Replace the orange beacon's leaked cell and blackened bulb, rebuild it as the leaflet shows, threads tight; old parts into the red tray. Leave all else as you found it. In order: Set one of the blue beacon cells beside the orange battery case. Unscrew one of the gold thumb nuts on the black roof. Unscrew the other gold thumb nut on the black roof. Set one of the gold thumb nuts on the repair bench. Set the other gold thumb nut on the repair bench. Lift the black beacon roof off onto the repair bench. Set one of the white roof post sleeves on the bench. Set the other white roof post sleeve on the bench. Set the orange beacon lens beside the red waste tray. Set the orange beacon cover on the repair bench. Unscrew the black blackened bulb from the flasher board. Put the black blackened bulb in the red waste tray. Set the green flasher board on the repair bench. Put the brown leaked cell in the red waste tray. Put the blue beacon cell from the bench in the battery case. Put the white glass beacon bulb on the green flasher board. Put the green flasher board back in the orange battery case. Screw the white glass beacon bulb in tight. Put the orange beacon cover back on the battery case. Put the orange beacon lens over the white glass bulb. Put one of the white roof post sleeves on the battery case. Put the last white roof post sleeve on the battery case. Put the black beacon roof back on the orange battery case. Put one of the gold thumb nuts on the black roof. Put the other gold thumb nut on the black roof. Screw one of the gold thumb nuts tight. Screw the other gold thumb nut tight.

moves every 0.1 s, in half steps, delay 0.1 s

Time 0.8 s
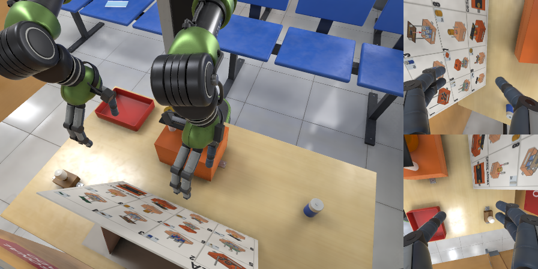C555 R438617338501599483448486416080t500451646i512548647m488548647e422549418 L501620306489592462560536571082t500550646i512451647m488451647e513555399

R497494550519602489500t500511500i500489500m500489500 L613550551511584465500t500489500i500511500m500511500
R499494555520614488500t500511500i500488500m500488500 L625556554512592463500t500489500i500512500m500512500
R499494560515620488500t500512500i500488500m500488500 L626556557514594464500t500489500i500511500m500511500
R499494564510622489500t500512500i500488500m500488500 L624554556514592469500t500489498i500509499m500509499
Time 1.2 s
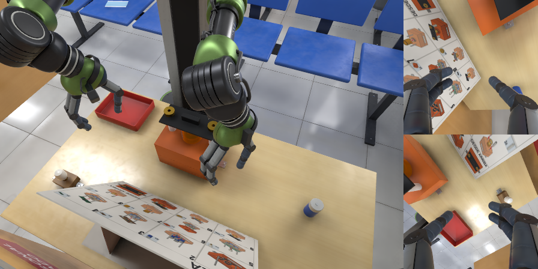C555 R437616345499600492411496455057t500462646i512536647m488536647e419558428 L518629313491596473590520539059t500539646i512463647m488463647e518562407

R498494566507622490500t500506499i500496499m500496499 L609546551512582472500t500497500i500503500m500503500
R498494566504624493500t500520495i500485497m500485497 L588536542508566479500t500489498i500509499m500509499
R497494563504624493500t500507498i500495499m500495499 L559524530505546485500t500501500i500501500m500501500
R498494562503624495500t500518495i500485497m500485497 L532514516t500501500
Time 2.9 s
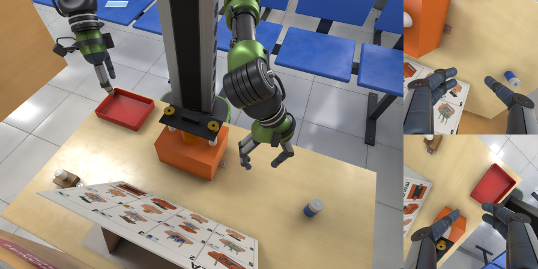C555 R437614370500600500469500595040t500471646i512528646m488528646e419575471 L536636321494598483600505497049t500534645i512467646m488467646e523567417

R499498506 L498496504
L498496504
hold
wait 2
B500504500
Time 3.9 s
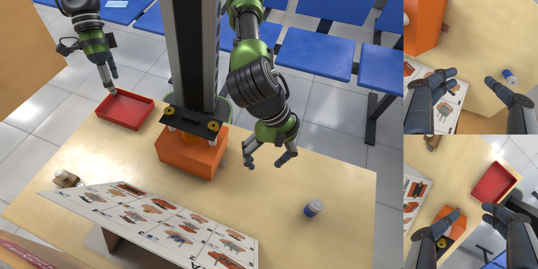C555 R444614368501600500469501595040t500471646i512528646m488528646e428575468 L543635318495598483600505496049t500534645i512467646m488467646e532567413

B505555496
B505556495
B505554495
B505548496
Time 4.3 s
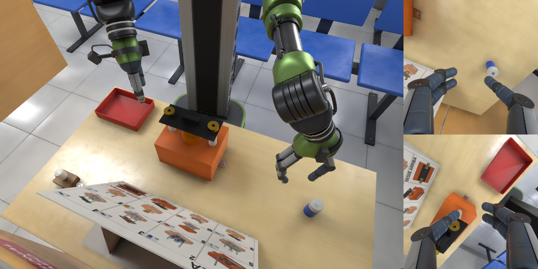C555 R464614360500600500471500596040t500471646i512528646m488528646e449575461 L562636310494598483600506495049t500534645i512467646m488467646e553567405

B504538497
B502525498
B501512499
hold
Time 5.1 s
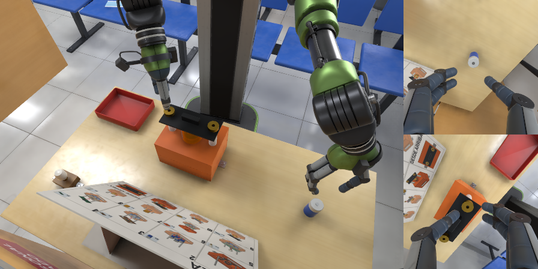C555 R475614356500600500471500596040t500471646i512528646m488528646e460575457 L573636305494598483600505494049t500534645i512467646m488467646e563567401

hold
hold
hold
hold
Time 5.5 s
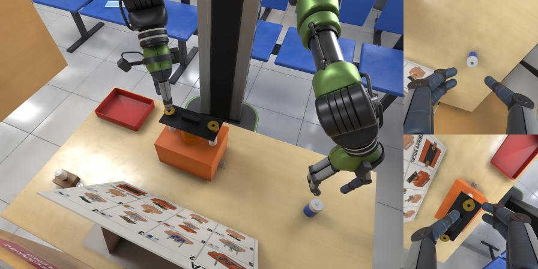C555 R476614356500600500471500596040t500471646i512528646m488528646e460575457 L574636304494598483600505494049t500534645i512467646m488467646e563567401

hold
hold
hold
hold
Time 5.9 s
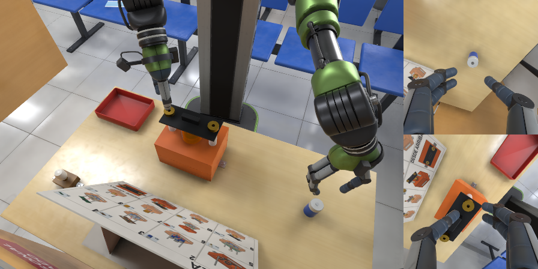C555 R475614356500600500471500596040t500471646i512528646m488528646e460575457 L573636305494598483600505494049t500534645i512467646m488467646e563567401

hold
hold
hold
hold
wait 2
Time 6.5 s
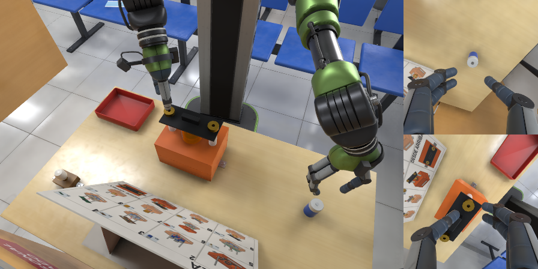C555 R476614356500600500471500596040t500471646i512528646m488528646e460575457 L573636304494598483600505494049t500534645i512467646m488467646e563567401

L504514502
L507530504
L510542503
L510542503
L507530504
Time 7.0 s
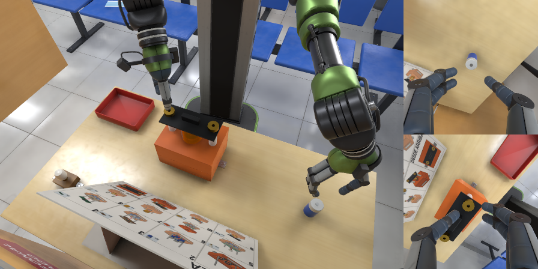C555 R476614356500600500471500596040t500471646i512528646m488528646e460575457 L575642304494598483600505494049t500534645i512467646m488467646e564566399

hold
L501504503
hold
hold
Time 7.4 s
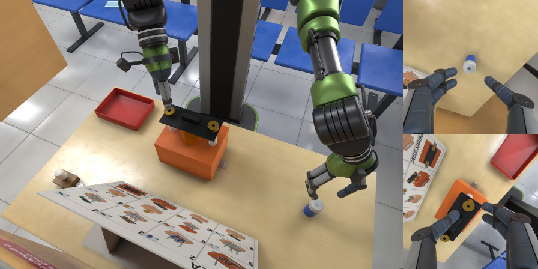C555 R476614356500600500471500596040t500471646i512528646m488528646e460575457 L575644305494598483600505494049t500534645i512467646m488467646e564566399

hold
L497518501
L495538497500498500500
L494558495
L495564493
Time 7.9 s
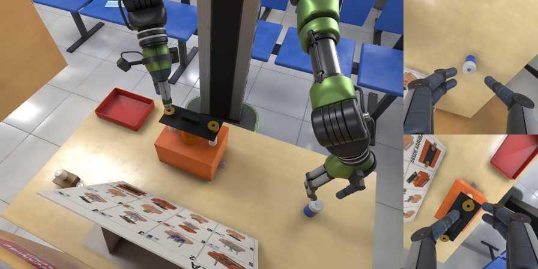C555 R476614356500600500471500596040t500471646i512528646m488528646e460575457 L575648304494598483600505494049t500534645i512467646m488467646e564565396

L495564493
L494558495
L495542497
hold
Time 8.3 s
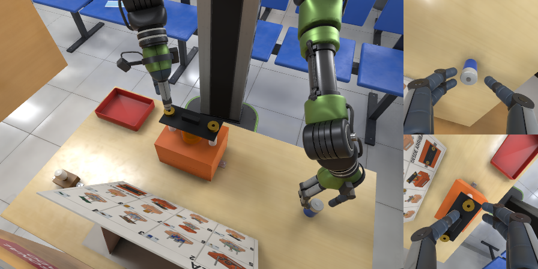C555 R476614356500600500471500596040t500471646i512528646m488528646e460575457 L574659303494598483600505495049t500534645i512467646m488467646e563560388

L499508502
hold
hold
hold
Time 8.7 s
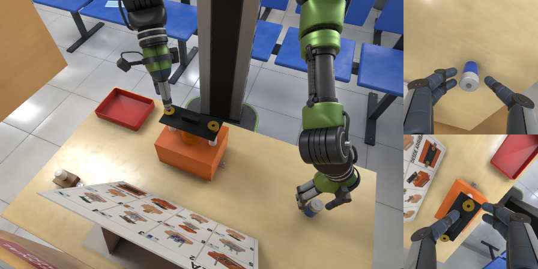C555 R476614356500600500471500596040t500471646i512528646m488528646e460575457 L574660303494598483600505495049t500534645i512467646m488467646e563559387

Lt500496500i500504500m500504500
Lt500488500i500512500m500512500
hold
Lt500492500i500507500m500507500
Lt500490497i500507498m500507498
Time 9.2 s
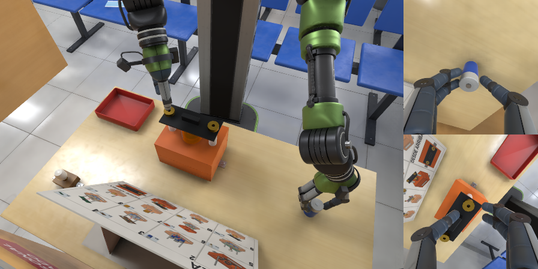C555 R476614356500600500471500596040t500471646i512528646m488528646e460575457 L574660302494598483600505495028t500523645i512478646m488477647e563559387

Lt500479491i500516494m500516494
Lt500474487i500520492m500521492
Lt500476489m500521492
Lt500476489i500522492m500523492
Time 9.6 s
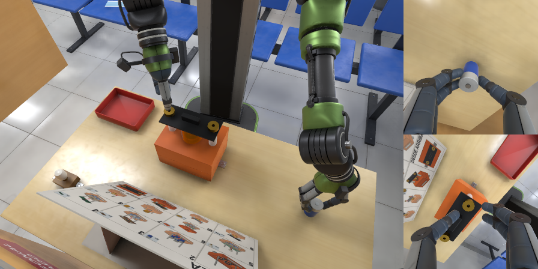C555 R476614356500600500471500596040t500471646i512528646m488528646e460575457 L574661302494598483600505495023t500519643i512479646m488478646e563559387

Lt500476489m500524491
hold
Lt500475489i500523492
hold
Lt500474488i500523491m500525491
L498492504500502500500i500523490m500525490
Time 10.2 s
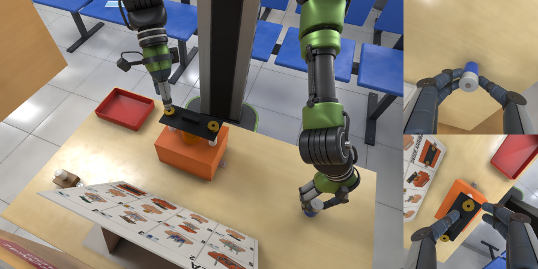C555 R476614356500600500471500596040t500471646i512528646m488528646e460575457 L574661302494598483600505495023t500520643i512480646m488479646e563559387

L488476510500508500500t500473487
L473460522500520500500
L444462548503542499500
L416474574504564497500
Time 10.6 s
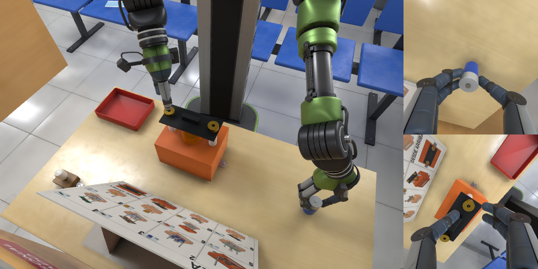C555 R476614356500600500471500596040t500471646i512528646m488528646e460575457 L570656305492598484599505485023t500520643i512480646m488479646e562564395

L393488592504582497500t500470485i500526489m500527488
L383494598504590497500t500470484m500528488
L381498599500594500500
L381500599499594502500t500470485
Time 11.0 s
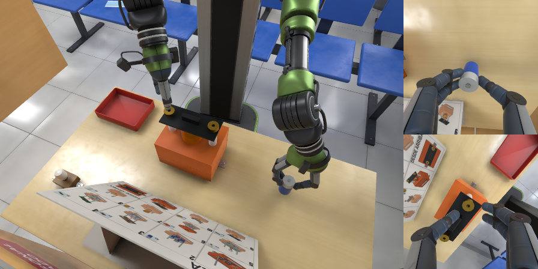C555 R476614356500600500471500596040t500471646i512528646m488528646e460575457 L552655320488599491581505442023t500519643i512480646m488479646e561572416

L383504598498594504500
L388508593500588504500
L406516580499574506500
L426522561499558506500
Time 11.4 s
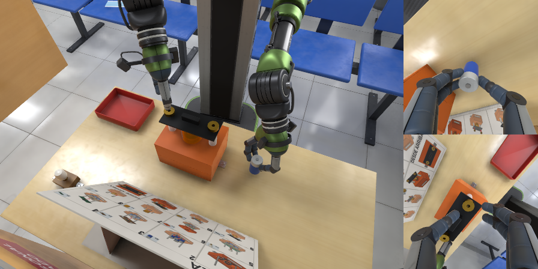C555 R476614356500600500471500596040t500471646i512528646m488528646e460575457 L533657336484599499540505408023t500519643i512480646m488479646e562575430

L456520538497536505500t500471486
L478512518
L492504507
hold
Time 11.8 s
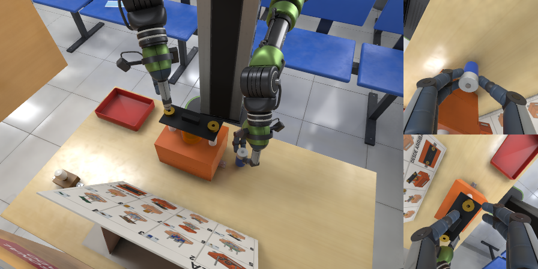C555 R476614356500600500471500596040t500471646i512528646m488528646e460575457 L529659339482598500529505404023t500519643i512480646m488479646e563575433

hold
hold
L504500502505500503500
L504504500508500502500
L505506498508500502500
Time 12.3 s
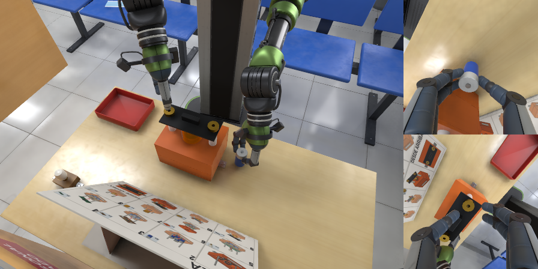C555 R476614356500600500471500596040t500471646i512528646m488528646e460575457 L529659339481598502529507405023t500519643i512480646m488479646e563575432

L503506499
L500504500
L501504503
hold
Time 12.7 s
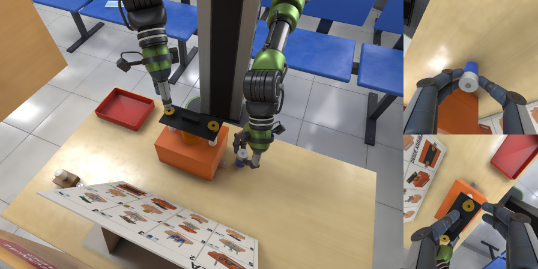C555 R476614356500600500471500596040t500471646i512528646m488528646e460575457 L529661339481598504529509405023t500519643i512480646m488479646e562575431

hold
L501500503
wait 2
Lt500485494i500514495m500514495
Lt500501500i500501500m500501500
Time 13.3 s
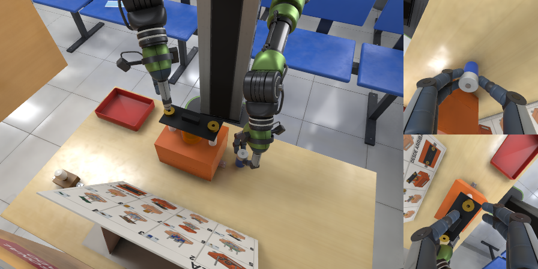C555 R475614356500600500471500596040t500471646i512528646m488528646e460575457 L529661339481598504529509405023t500519643i512480646m488479646e562575431

Lt500501500i500499500m500499500
Lt500502500i500497500m500497500
Lt500503500i500496500m500497500
Lt500506501i500493500m500494500
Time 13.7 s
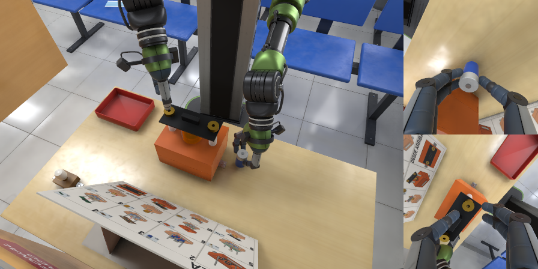C555 R475614356500600500471500596040t500471646i512528646m488528646e460575457 L529661339481598504529509405029t500523644i512477646m488476646e562575431

Lt500508501m500494500
Lt500506501
L499498502m500498500
Li500499500
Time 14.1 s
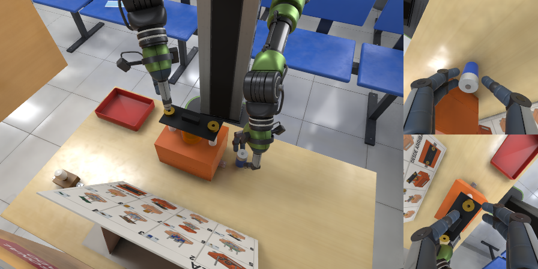C555 R476614356500600500471500596040t500471646i512528646m488528646e460575457 L529661339481598504529509405042t500530645i512471646m488470646e562575431

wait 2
L499482502
L499452502
L499414502501492498500
L495382502504476497500
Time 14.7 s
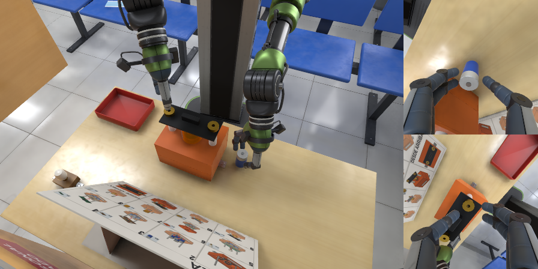C555 R476614356500600500471500596040t500471646i512528646m488528646e460575457 L529657339481598504529509405043t500530645i512471646m488470646e563575432

L489358504509452496500
L481344506514430494500
L477348506513408496500
L474366507506394501500
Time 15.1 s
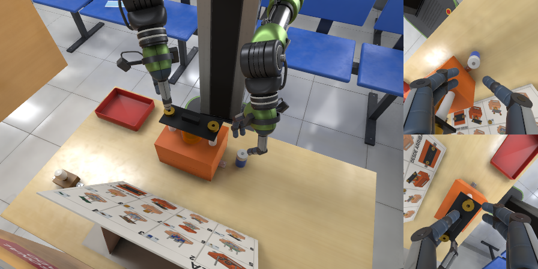C555 R476614356500600500471500596040t500471646i512528646m488528646e460575457 L527632340482598503559513420043t500530645i512471646m488470646e562575431

L474400507500384509500
L475438510494378517500
L475468510491376527500
L475486510492376534500
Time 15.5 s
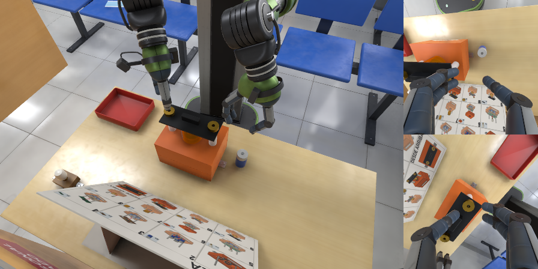C555 R475614356500600500471500596040t500471646i512528646m488528646e460575457 L522619340477596487594519472043t500530645i512471646m488470646e559574428

L475492510493380541500
L475494510496382547500
L475494510499384551500
L475492510503384555500
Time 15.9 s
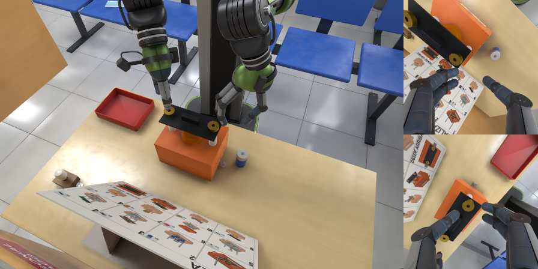C555 R476614356500600500471500596040t500471646i512528646m488528646e460575457 L518618341470590468588539527043t500530645i512471646m488470646e560575430

L474492507510384556500
L473492509519384555500
L472492506530386551500
L472490506539388547500
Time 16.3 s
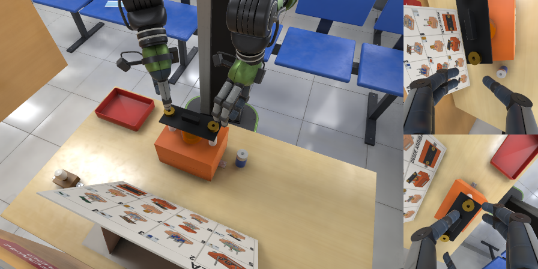C555 R476614356500600500471500596040t500471646i512528646m488528646e460575457 L513617342471583452531556577043t500530645i512471646m488470646e561575432

L471490503546388541500
L470490505554388534500
L473490504556392526500
L475490505553400520500
